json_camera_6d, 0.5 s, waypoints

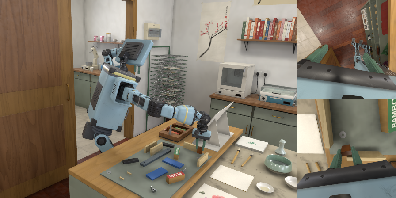R 334 317 1501, -5 96 26, -92 -14 36, 29. L -115 -269 2297, -4 96 26, 33 26 -91, 110. Base. Camera 742, 4 -96 -26
{"right": {"position": [0.334, 0.317, 1.501], "rotation": [-0.388, 0.221, -0.895, -0.920, -0.143, 0.364], "gripper": 0.029}, "left": {"position": [-0.115, -0.269, 2.297], "rotation": [0.942, -0.049, 0.333, 0.333, 0.258, -0.907], "gripper": 0.110}, "base": [0.000, 0.000, 0.000]}

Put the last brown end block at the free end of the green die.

{"right": {"position": [0.335, 0.277, 1.492], "rotation": [-0.388, 0.221, -0.895, -0.920, -0.143, 0.364], "gripper": 0.022}, "left": {"position": [-0.115, -0.269, 2.297], "rotation": [0.942, -0.049, 0.333, 0.334, 0.258, -0.907], "gripper": 0.110}, "base": [0.000, 0.000, 0.000]}
